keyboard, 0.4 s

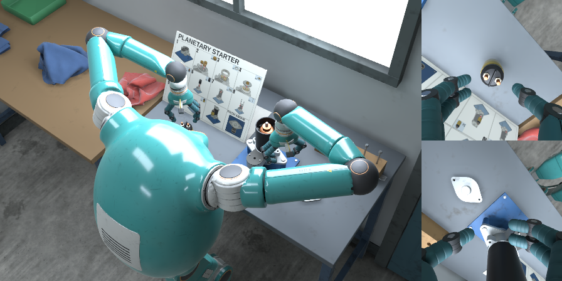R 138 1290 960, 0 100 4, -98 1 -19, 46, tips 0 -33 132, 12 30 132, -12 31 132. L -202 1344 1204, 0 100 1, -100 0 -3, 62, tips 0 40 146, 12 -39 147, -12 -39 147. Base. Camera 1465, -6 78 63, 100 8 0

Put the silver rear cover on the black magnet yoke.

R> d55 f69 s24 k1 x10 thumb 0 1 3 index 0 -6 -2 middle 0 -6 -2
